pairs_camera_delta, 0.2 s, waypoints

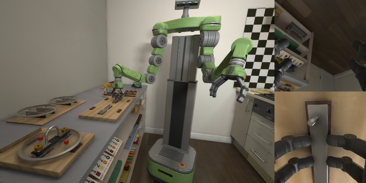R -166 59 1135, -3 98 22, 98 7 -18, 18, tips 18 -18 130, 18 16 129, -18 16 130, -18 -17 131. L 421 25 623, -30 95 1, 60 19 -78, 96, tips 18 56 147, 18 -56 147, -18 -56 147, -18 56 147. Base. Camera 344, 3 -98 -22

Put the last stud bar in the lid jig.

R: position x=-1 y=+7 z=-1 rotation rx=+0.1 ry=-0.7 rz=+3.0 grip=-15 thumb thumb_x=+0 thumb_y=+5 thumb_z=-3 index index_x=+0 index_y=-4 index_z=-1 middle middle_x=+0 middle_y=-8 middle_z=-4 ring ring_x=+0 ring_y=+12 ring_z=-7 | L: position x=+0 y=+0 z=+0 rotation rx=+0.0 ry=+0.0 rz=+0.1 grip=+1 thumb thumb_x=+0 thumb_y=+0 thumb_z=+0 index index_x=+0 index_y=-1 index_z=+0 middle middle_x=+0 middle_y=-1 middle_z=+0 ring ring_x=+0 ring_y=+1 ring_z=+0 | base forward=+0 left=+0 turn_left=+0.0
